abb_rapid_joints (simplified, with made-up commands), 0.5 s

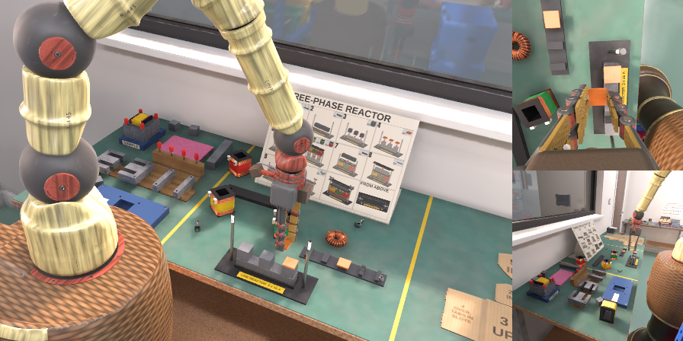R joints 41 7 40 106 0 26 46, 373 -298 110, 1 -1 -100, -100 -5 -1, 29. Torso joints 264. Base. Camera -445 -601 878, 75 35 -56, 46 -89 6
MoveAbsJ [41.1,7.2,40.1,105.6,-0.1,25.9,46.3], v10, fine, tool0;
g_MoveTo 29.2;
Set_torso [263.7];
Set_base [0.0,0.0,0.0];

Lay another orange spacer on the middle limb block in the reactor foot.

MoveAbsJ [41.0,5.3,42.6,109.7,-0.2,22.0,46.5], v100, fine, tool0;
g_MoveTo 24.6;
Set_base [0.1,0.0,0.0];
